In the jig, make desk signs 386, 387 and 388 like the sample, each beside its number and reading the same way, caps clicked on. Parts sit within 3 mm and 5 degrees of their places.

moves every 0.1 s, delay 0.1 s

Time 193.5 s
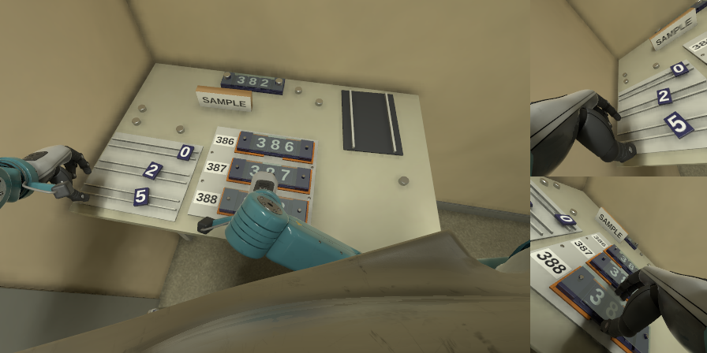C562 R493627300500600503517497598049t515514625i521578625m504579626e553608252 L400612306500600500525500403032t515486624i515421625m507457574e395596218

R501501501500498501500
R500502500
R500504500500501501500
R500504499
R500503500
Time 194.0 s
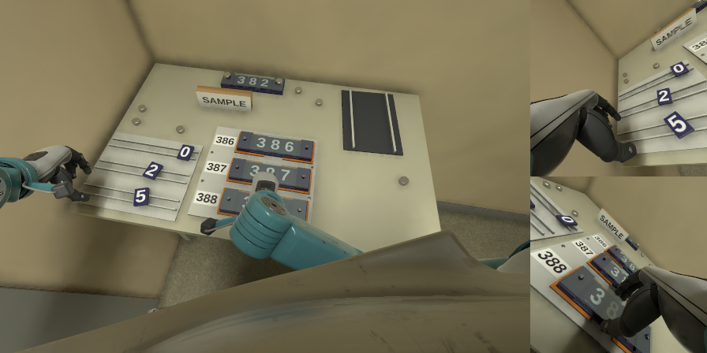C562 R493628300498600503517497599049t515514625i521578625m504579626e554608251 L400613306500600500525500403032t515486624i515421625m507457574e395596218

R500502500
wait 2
Rt500507499i500495499m500497499
Rt499500500i500499500m500499500
Rt500499500i500501500m500501500
Rt500499500i500502500m500502500
Rt500498500i500503500m500503500
R500500500t500497500i500503500m500503500
Rt500496500i500504500m500505500
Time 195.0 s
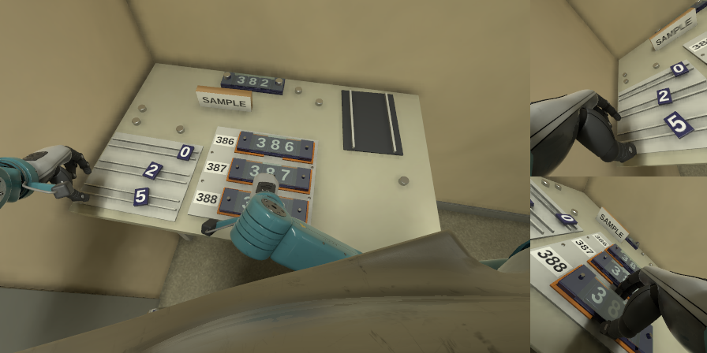C562 R493629300498600503516497599056t515511625i521582625m504582626e555608251 L400612306500600500525500403032t515486624i515421625m507457574e395596218

Rm500503500
hold
hold
R500499500
Rt500501500
R500492500
